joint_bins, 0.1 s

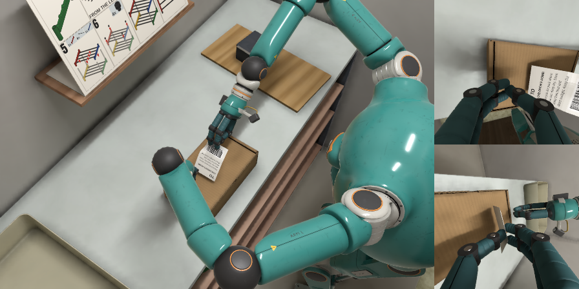R joints 139 53 -113 111 -58 11 174, 493 93 187, 19 75 -63, 23 59 77, 0, tips 0 -8 145, 12 4 146, -12 6 145. L joints 106 78 -77 96 -66 77 -62, 523 222 131, -4 -30 -95, -22 -93 30, 0, tips 0 5 144, 12 -3 146, -12 -3 146. Torso joints 407. Base. Camera 228 743 1195, 21 -53 -82, -93 -37 0

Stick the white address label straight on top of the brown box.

127 125 126 127 128 126 128 0 128 128 128 128 128 128 128 128 128 128 128 128 128 128 128 128 0 128 128 128 128 128 128 128 128 128 128 128 128 128
